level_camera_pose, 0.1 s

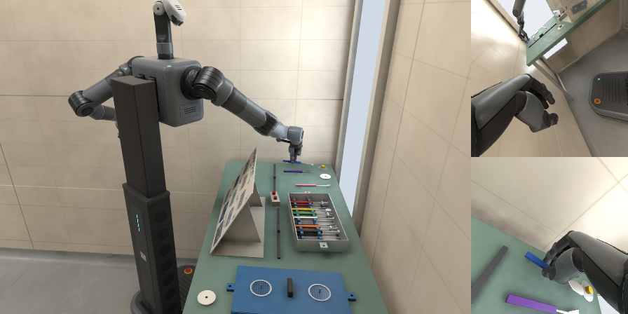R 309 765 1681, -1 100 0, 28 0 96, 7, tips 16 36 123, 25 59 125, 6 60 124, -13 42 57. L -500 745 1687, 0 100 1, -100 0 1, 19, tips 17 -29 123, 25 -65 124, 6 -64 124, -13 -40 67. Base. Camera 810, 0 40 91, 100 1 0
R577691670499600500528500596007t500500500i500500500m500500500r500500500 L375686672500600501400500501019t500500500i500500500m500500500r500500500 B500500500

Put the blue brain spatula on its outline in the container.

R577689669499600500528500596000t503518494i499490497m500494497r500499500 Lt501500500
